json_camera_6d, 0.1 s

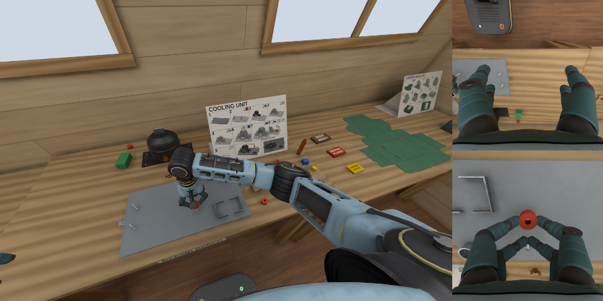R -124 190 587, 0 70 71, -95 23 -22, 20, tips 19 -18 130, 19 19 131, -19 6 127, -19 -6 127. L -456 219 244, 0 70 71, -96 21 -20, 112, tips 19 66 131, 19 -66 131, -19 -66 131, -19 66 131. Base. Camera 618, 0 -70 -72
{"right": {"position": [-0.124, 0.190, 0.587], "rotation": [0.315, 0.673, -0.669, -0.949, 0.226, -0.219], "gripper": 0.020, "thumb": [0.019, -0.018, 0.130], "index": [0.019, 0.019, 0.131], "middle": [-0.019, 0.006, 0.127], "ring": [-0.019, -0.006, 0.127]}, "left": {"position": [-0.456, 0.219, 0.244], "rotation": [0.284, 0.683, -0.673, -0.959, 0.205, -0.196], "gripper": 0.112, "thumb": [0.019, 0.066, 0.131], "index": [0.019, -0.066, 0.131], "middle": [-0.019, -0.066, 0.131], "ring": [-0.019, 0.066, 0.131]}, "base": [0.000, 0.000, 0.000]}

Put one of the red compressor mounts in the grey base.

{"right": {"position": [-0.124, 0.191, 0.589], "rotation": [0.315, 0.673, -0.669, -0.949, 0.226, -0.219], "gripper": 0.006, "thumb": [0.019, -0.006, 0.126], "index": [0.019, -0.001, 0.123], "middle": [-0.019, 0.000, 0.124], "ring": [-0.019, 0.000, 0.123]}, "left": {"position": [-0.456, 0.219, 0.244], "rotation": [0.284, 0.683, -0.673, -0.959, 0.205, -0.197], "gripper": 0.112, "thumb": [0.019, 0.066, 0.131], "index": [0.019, -0.066, 0.131], "middle": [-0.019, -0.066, 0.131], "ring": [-0.019, 0.066, 0.131]}, "base": [0.000, 0.000, 0.000]}
